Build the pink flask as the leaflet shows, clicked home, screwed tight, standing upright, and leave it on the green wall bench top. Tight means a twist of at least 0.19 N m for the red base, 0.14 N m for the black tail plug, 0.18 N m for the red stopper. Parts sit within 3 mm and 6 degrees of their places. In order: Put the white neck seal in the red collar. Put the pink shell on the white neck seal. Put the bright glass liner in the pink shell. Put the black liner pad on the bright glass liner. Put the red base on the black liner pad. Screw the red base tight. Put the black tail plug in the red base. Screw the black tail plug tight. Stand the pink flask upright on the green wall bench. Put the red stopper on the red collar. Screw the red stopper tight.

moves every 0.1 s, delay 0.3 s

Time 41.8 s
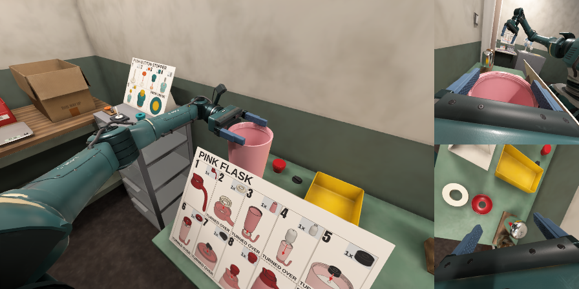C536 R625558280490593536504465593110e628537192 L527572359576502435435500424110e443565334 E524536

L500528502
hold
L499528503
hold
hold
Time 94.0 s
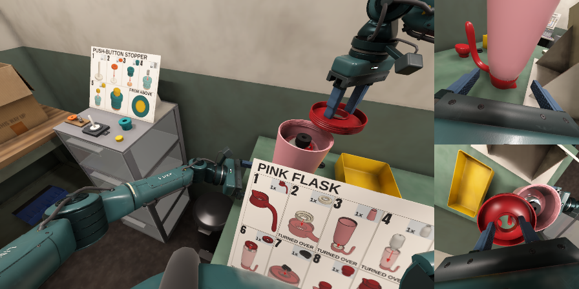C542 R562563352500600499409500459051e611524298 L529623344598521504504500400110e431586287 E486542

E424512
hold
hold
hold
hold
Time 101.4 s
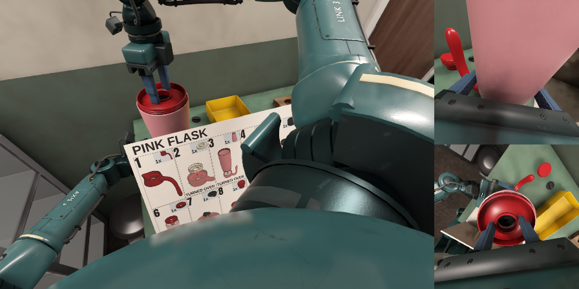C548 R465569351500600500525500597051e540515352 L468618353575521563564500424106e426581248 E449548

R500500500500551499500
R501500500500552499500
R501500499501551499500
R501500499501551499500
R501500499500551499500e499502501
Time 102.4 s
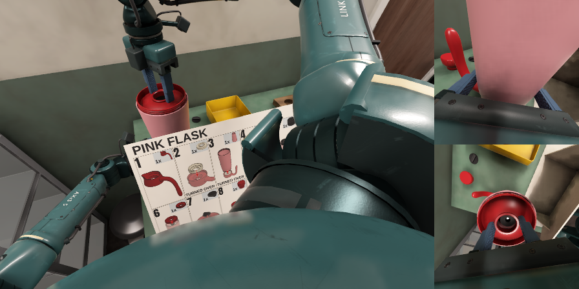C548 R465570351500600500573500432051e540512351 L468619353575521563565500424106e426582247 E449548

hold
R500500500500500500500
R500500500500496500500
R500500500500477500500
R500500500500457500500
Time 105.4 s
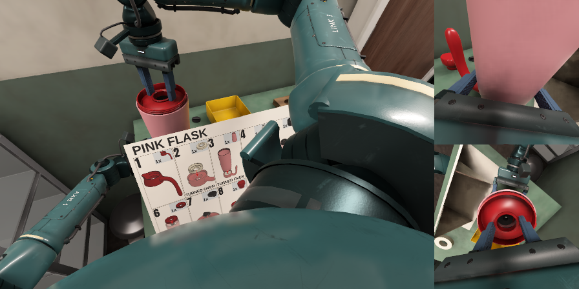C548 R465570351500600500407500537052e540521354 L468619353575521563565500424106e426581248 E449548

R500501499500543500490
R500501500500551500500e500496499
R500501500500553500500
R501501500501553500500
R501501500501553500500e501495498
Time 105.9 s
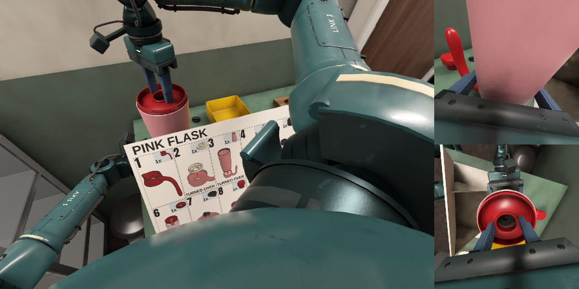C548 R465570351500600500432500574051e540521354 L468619353575521563565500424106e426581248 E449548

R500501500501554500500
R500501500501553500500
R500501501501552500500e500493498
R500501501501553500500
R500501500501554499500
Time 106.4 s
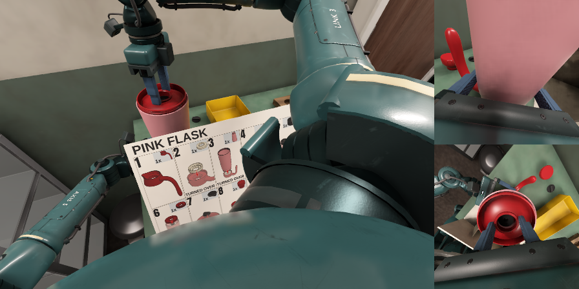C548 R465570350500600499518501598051e540518353 L468618353575521563565500424106e426581248 E449548

R501501500501553499500
R501501500501553499500
R501501500501552499500e499493498
R501501500501552499500
R501501500500553499500
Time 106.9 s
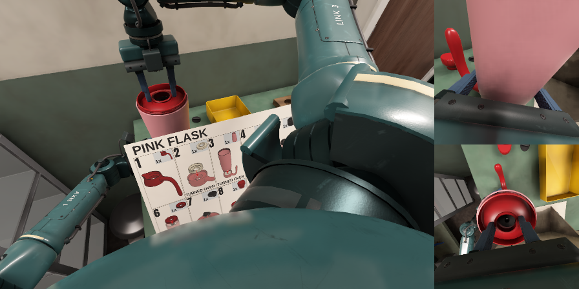C548 R465570350499600499593501536051e540517353 L468619353575521563565500424106e426581248 E449548

R501501500500554499500e498493497
R501501500500550499500
R501500500500530499500
R501500500499510499500
hold
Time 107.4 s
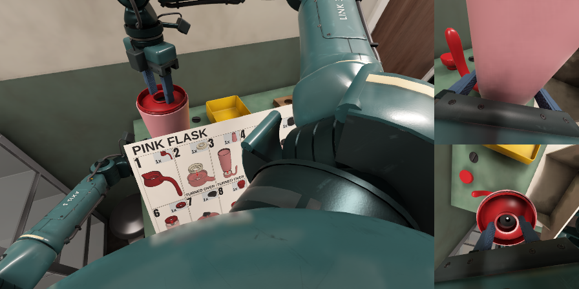C548 R465570351499600500573501432051e540513351 L468618353575521563565500424106e426581248 E449548

hold
R500500500500500499500
R500500500500500499510
R501500500499500499508
hold
hold
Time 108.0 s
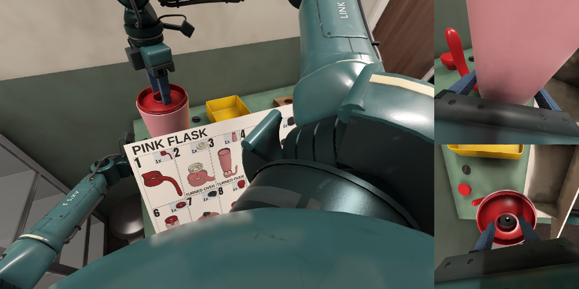C548 R465570351499600500560501420051e540513351 L468618353575521563564500424106e426581248 E449548

R499500500500496500500
R499500500500477500500
R500500500500457500500
R500500500500448500500e500503501
R500500500500447500500
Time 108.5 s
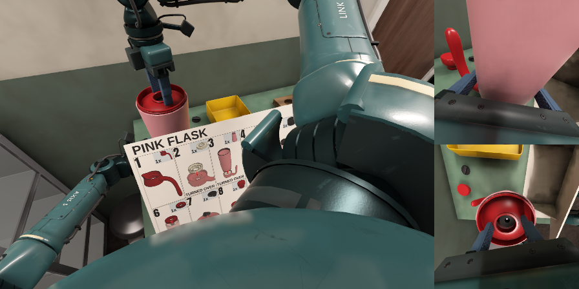C548 R465570351500600500562500421059e540513351 L468618353575521563565500424106e426581248 E449548

R500500500500447500500
R500500500500446500500
R500500500500447500500e500503501
R500500500500447500500
R500500500500447500500
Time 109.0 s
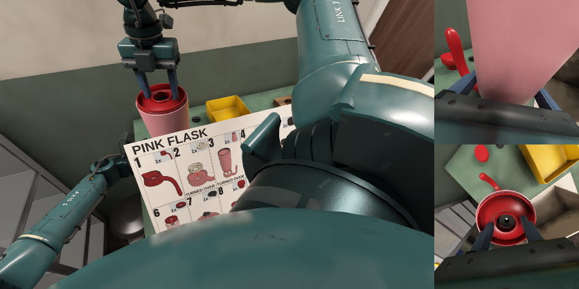C548 R465570351500600500600500503059e540515352 L468618353575521563565500424106e426581248 E449548

R500501500500447500500
R500500500500447500500e500502501
R500500500500447500500
R500500500500447500500
R500500500500447499500
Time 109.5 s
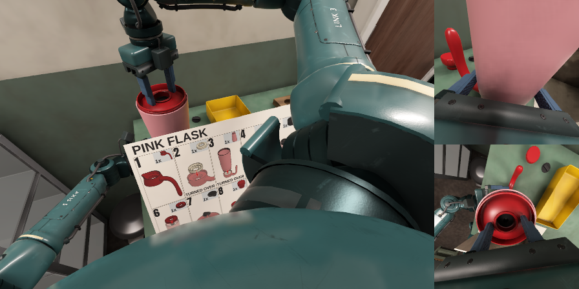C548 R465570351500600500550500587059e540518353 L468618353575521563565500424106e426581248 E449548

R500500500499447499500e499503501
R499500500499447500500
R500500500500447500500
R500500500500450500500e500501500
R500500500500470500500
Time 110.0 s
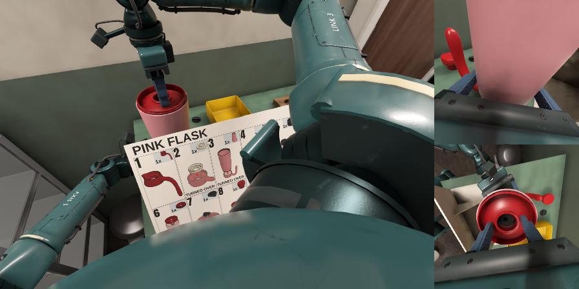C548 R465571351500600500451500587059e540520354 L468619353575521563565500424106e426582248 E449548

R500500500500490500500
hold
R500500500500500500460
R500500500500501500460
R500500500500500500460
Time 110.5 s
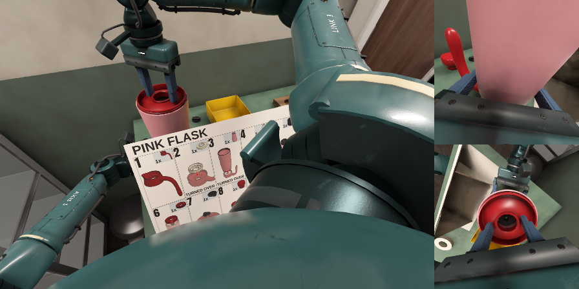C548 R465570351500600500407500537059e540521354 L468618353575521563565500424106e426581248 E449548

R501500500500500499460
R501500500500504499490
R501501500500522500490
R501501500500541500490
R500501500500550500500
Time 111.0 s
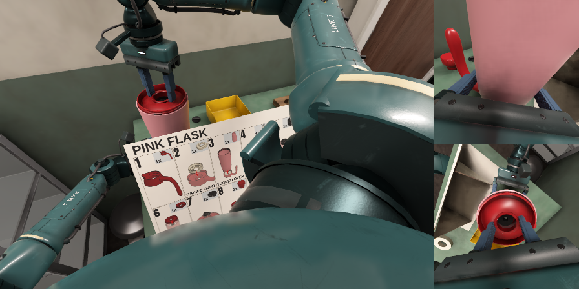C548 R465570351500600500407500537051e540521354 L468618353575521563565500424106e426581248 E449548

R500501500500551500500e500493498
R500501500500551500500
R500501500500552500500
R500501500500551500500
R501501500500551500500
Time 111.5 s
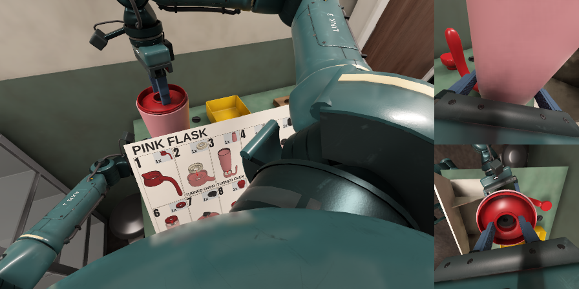C548 R465570351500600500455500589051e540520354 L468618353575521563565500424106e426581248 E449548

R501501500501551500500e501494498
R500501500501551500500
R500501500501552500500
R500501500501551499500
R501501500500551499500e499493498
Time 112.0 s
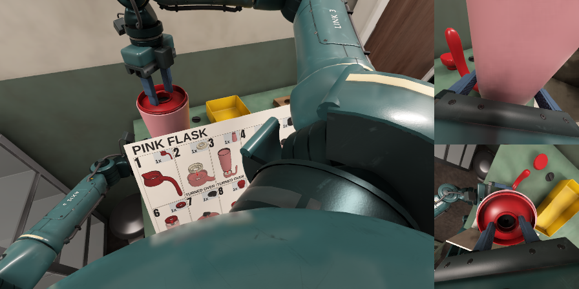C548 R465571351500600500550501587051e540518353 L468618353575521563565500424106e426581248 E449548

R501501500500552499500
R501501500500551499500
R501501500500550499500
R501501500500545499500e499494498
R501501500500539499500
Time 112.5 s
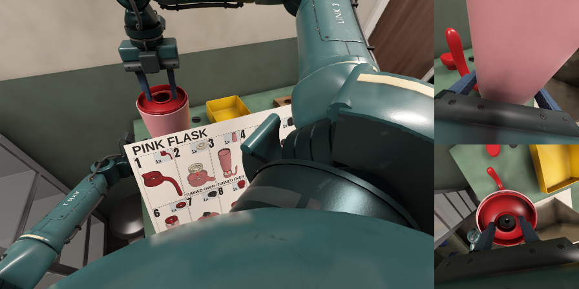C548 R465571351499600500600501505051e540516352 L468619353575521563565500424106e426581248 E449548

R501500500500530499500
R501500500500523499500
R500500500500517499500
R500500500500512499500
R501500500500507500500
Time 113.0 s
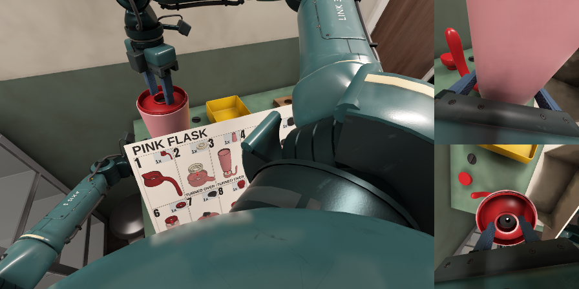C548 R465571351499600500574500433051e540514352 L468619353575521563564500423106e426581248 E449548

hold
hold
hold
hold
hold
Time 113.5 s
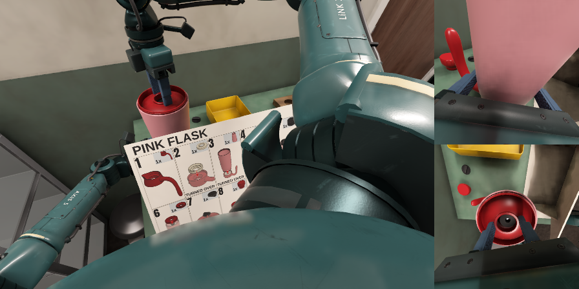C548 R465571351500600500561500421051e540513351 L468619353575521563564500423106e426581248 E449548

hold
hold
hold
R500500500500501499511
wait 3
R500496500
R500487500
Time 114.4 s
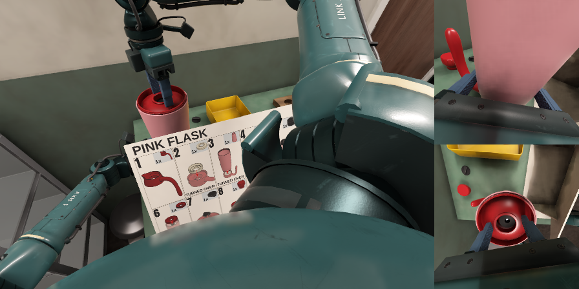C548 R465571351500600500560500420062e540513351 L468619353575521563565500424106e426582248 E449548

R499480500
R500479500
R503483508500502500462e504494497
R509491520500505500500e508499498
R514499531500507500500e512507501
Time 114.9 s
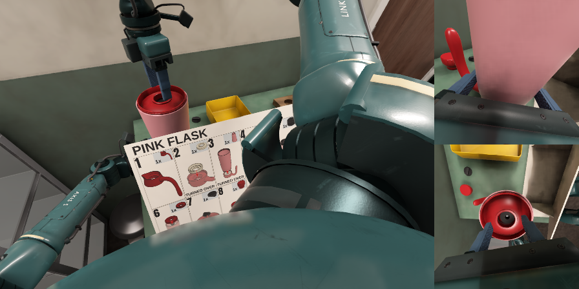C548 R465565351500600500560500420062e540512351 L468619353575521563565500424106e426582248 E449548

R518505541500509500500e513510502
R519513545500511500500e511510502
R518521544500512500500e508514504
R514529541500514500500e504520506
R510536536501515500500e500519506
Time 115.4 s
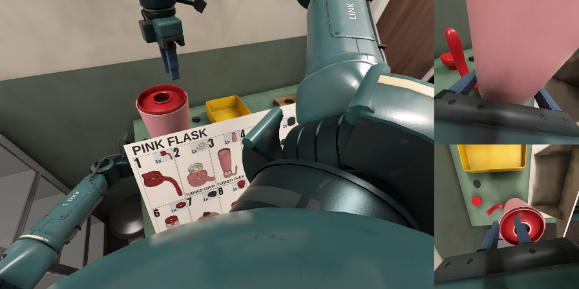C548 R472563366500600500550500413028e544513350 L468619353575521563565500424106e426581248 E449548

R506541532501515499500
R503544528501515500500
R502546525501514500500e491520506
R501547524501513500500
R501547523501511500500
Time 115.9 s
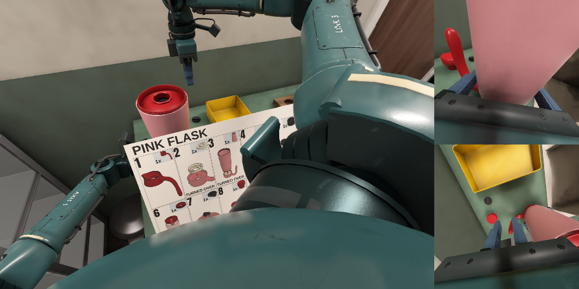C548 R478582387500600499524499403024e545522353 L468619353575521563565500424106e426582248 E449548

R501547523501508500500
R501546523500506501500
R500545523500505501500
R500539520501503500500
R500529515
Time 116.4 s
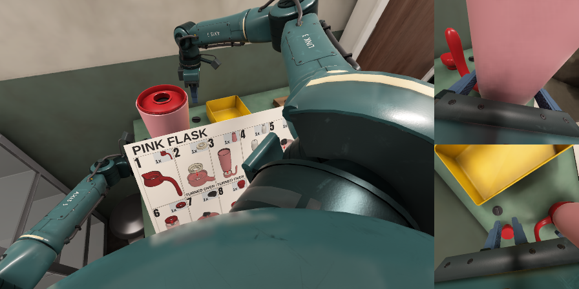C548 R479605399501600500505500400024e537532356 L468619353575521563565500424106e426581248 E449548

R499517509
hold
hold
R500500500500501500500
R500500500
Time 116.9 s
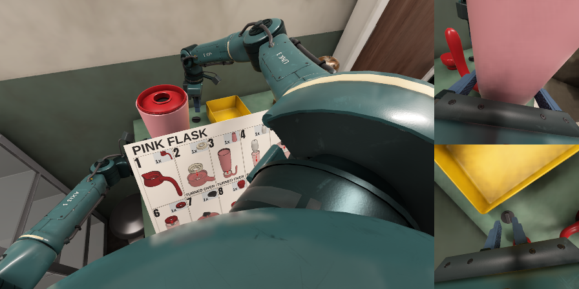C548 R479624409501600500499500400024e527543357 L468619353575521563565500424106e426581248 E449548

hold
R498503500
R496509500500501500500
R494516500500502500500
R493521500500502500500
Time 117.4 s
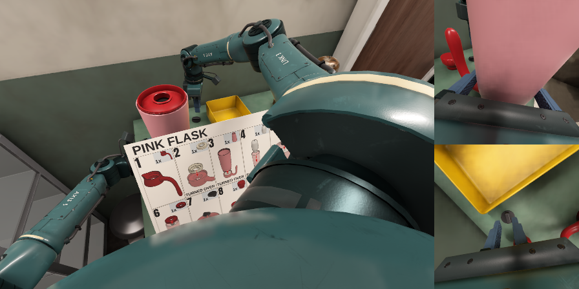C548 R479624409500600500498500400024e526543357 L468619353575521563565500424106e426581248 E449548

R494520500
R497516500500501501500
R499512500
R500509500
R500506500
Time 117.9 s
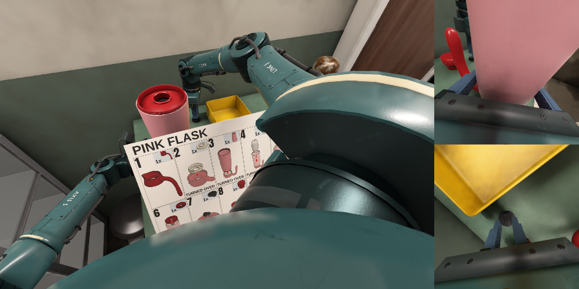C548 R476633409500600500496500400024e521549356 L468619353575521563565500424106e426581248 E449548

hold
hold
hold
R500500500500500500476
hold
hold
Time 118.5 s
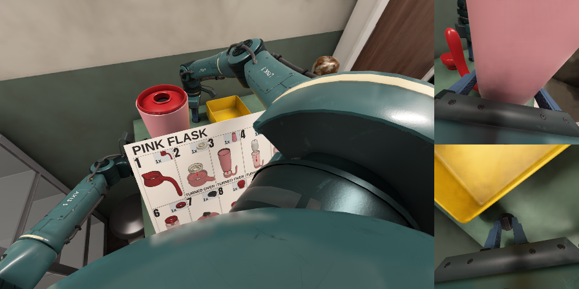C548 R476637409500600500495500400024e519552356 L468619353575521563565500424106e426581248 E449548

hold
hold
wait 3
R500491500
R500481500500498500500
R500474500500491499500
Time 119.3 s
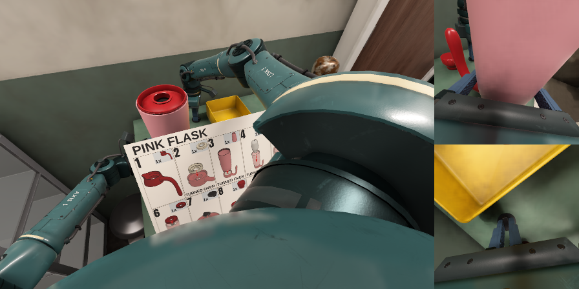C548 R476637409500600500495500400011e519552356 L468619353575521563565500424106e426581248 E449548

R501470500500483499500
R502466499500476500500
R504464499500471500500
R506463498499469500500
R508461497499469500500
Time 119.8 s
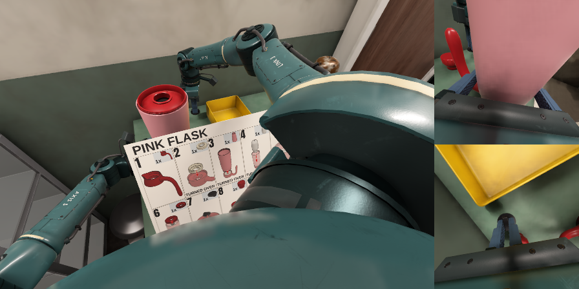C548 R476624409500600500514500401011e523545357 L468619353575521563565500424106e426581248 E449548

R510460497500469500500e517480500
R512460497500469500500
R514460496499469499500
R516459495499469499500
R518458494499469500500
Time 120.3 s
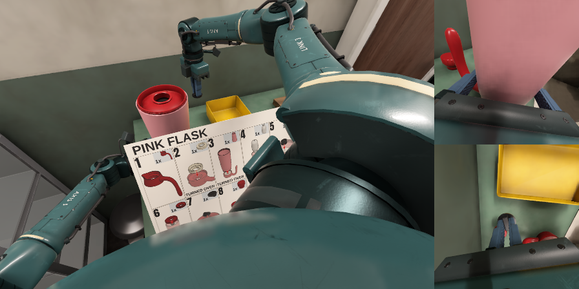C548 R480602407500600501568501427011e534534357 L468619353575521563565500424106e426581248 E449548

R520457493499469500500
R520458492499469500500
R519460491500469499500
R515464489500469499500
R511467487499469500500
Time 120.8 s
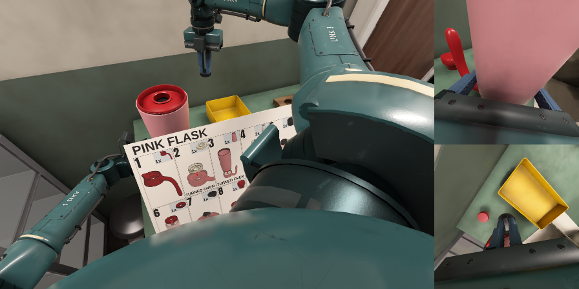C548 R489581404500600500596500472011e546528354 L468619353575521563565500424106e426581248 E449548

R506471486499469500500
R502476484499469500500e505492497
R498480482500469499500
R494483481500469500500
R490486479499469500500
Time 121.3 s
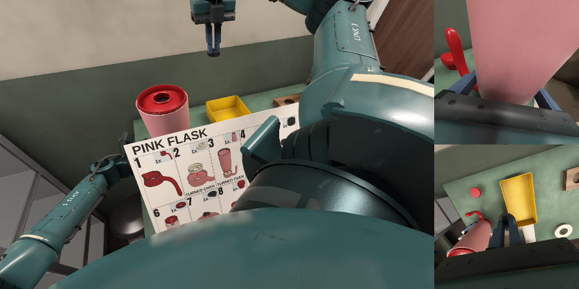C548 R497560397500600500593500537011e554525352 L468619353575521563565500424106e426581248 E449548

R486489478499469500500
R482493476500469500500
R480496475499469500500
R479499475499469500500
R478501474500469500500e491494501
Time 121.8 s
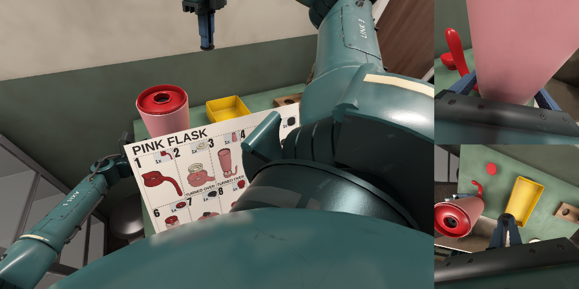C548 R492552385500600500555500584011e554522351 L468619353575521563565500424106e426582248 E449548

R477503473500470500500e489493501
R476505471499470500500e488494501
R475509471499469500500
R475512470499469501500
R474516469500470501500
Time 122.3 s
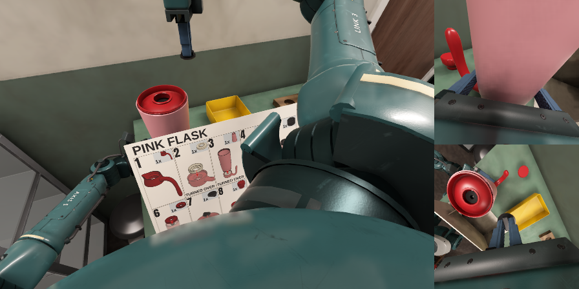C548 R479553370501600500498500600011e550519352 L468619353575521563565500424106e426581248 E449548

R474518470500471500500
R479516476499477500500
R486512483499485500500
R493507491500492500500
R498502497
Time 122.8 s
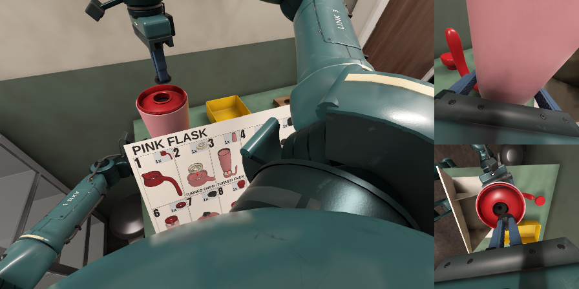C548 R465561354501600500444500583011e540518353 L468619353575521563565500424106e426581248 E449548

hold
hold
R503503501
R506508501
R505513501
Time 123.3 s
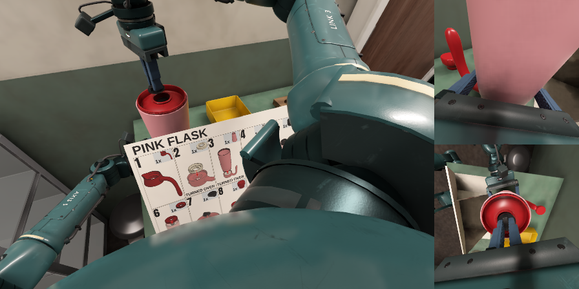C548 R463563350500600500435500576011e537519354 L468619353575521563565500424106e426581248 E449548

R502516500
R501514500
R500508500e502500500
R500504500e501497499
Re501500500
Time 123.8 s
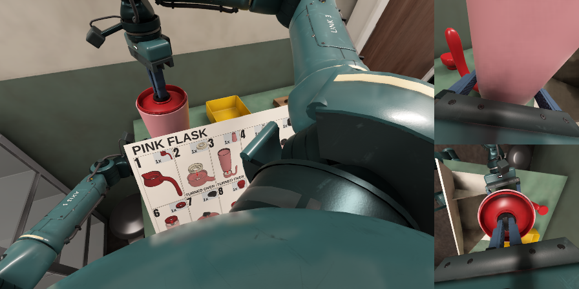C548 R465569351501600500435500576011e539521354 L468619353575521563565500424106e426581248 E449548

hold
R501499500500500500500
R500499500
hold
R500501500
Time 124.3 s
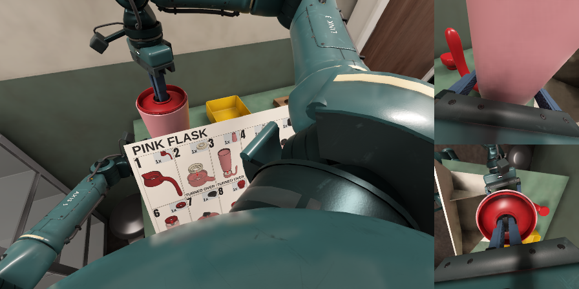C548 R465571351500600500435500576011e539522354 L468619353575521563565500424106e426581248 E449548

R500504500
R500505500
R500500500 L500500500
hold
hold
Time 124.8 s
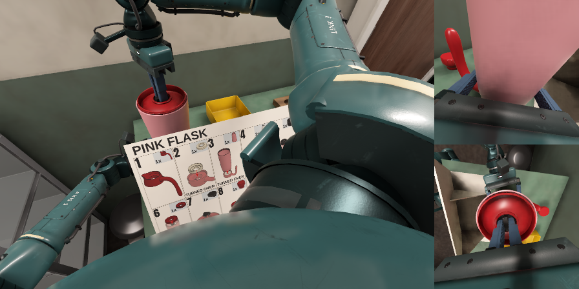C548 R464571351500600500435500576011e539522354 L468619353575521563565500424106e426581248 E449548

hold
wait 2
R500500500500521500500
R500500500500543500500
R500500500500550500500
R500500500501550500500e501496499
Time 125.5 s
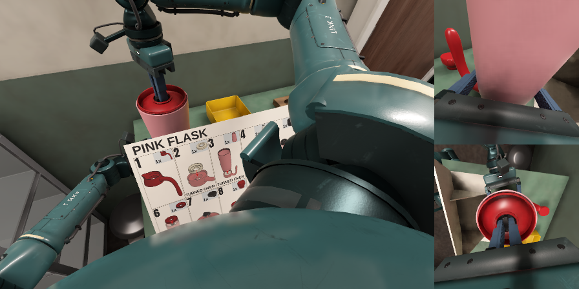C548 R465571351500600500435500576011e539522354 L468619353575521563565500424106e426581248 E449548

R500501500501550500500
R500501500500550500500e500494498
R500501501500550500500
R500501500501550499500
R500501500501550499500
